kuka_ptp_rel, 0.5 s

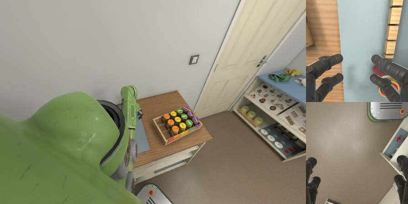R joints 30 -36 91 64 105 165 -15, 379 -370 1065, 0 0 -100, 0 100 0, 126, tips 18 -74 147, 18 74 147, -18 74 147, -18 -74 147. L joints 45 -22 68 65 125 142 47, 355 474 990, 2 2 -100, -85 53 -1, 46, tips 19 31 147, 18 -31 146, -18 -31 146, -18 31 147. Torso joints 823. Base. Head 42 47. Camera 91 54 1669, 51 46 -73, 67 -74 0

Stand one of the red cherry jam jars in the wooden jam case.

R: PTP_REL {A1 0.00, A2 -0.07, A3 0.20, A4 -0.12, A5 -0.04, A6 0.04, A7 -0.04}
L: PTP_REL {A1 14.53, A2 14.21, A3 -4.52, A4 -13.58, A5 4.07, A6 -5.31, A7 -14.24}
L: GRIP(45.8)
